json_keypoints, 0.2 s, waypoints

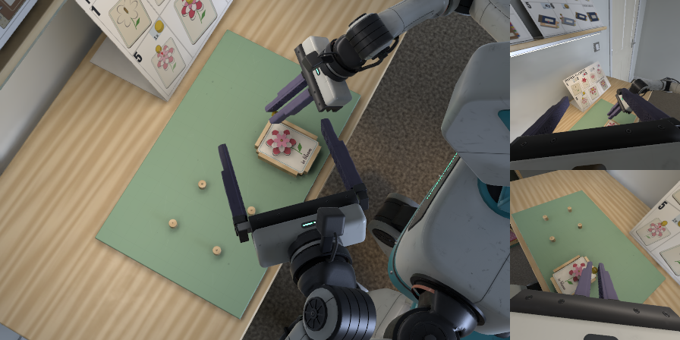R 460 -8 87, 35 48 -81, 81 -59 1, 14. L 361 160 438, 71 -59 -38, -64 -77 2, 128. Camera 222 424 1235, 17 -26 -95, -81 -58 2
{"right": {"points": [417.5, -65.0, 183.7, 445.7, 2.4, 87.0, 473.5, -17.6, 87.1]}, "left": {"points": [275.4, 230.8, 483.6, 313.5, 102.4, 439.6, 407.7, 216.6, 436.8]}}

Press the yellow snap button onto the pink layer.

{"right": {"points": [393.4, -47.6, 174.9, 424.4, 17.0, 78.1, 441.1, 5.8, 78.0]}, "left": {"points": [275.4, 230.8, 483.6, 313.5, 102.3, 439.6, 407.6, 216.5, 436.8]}}
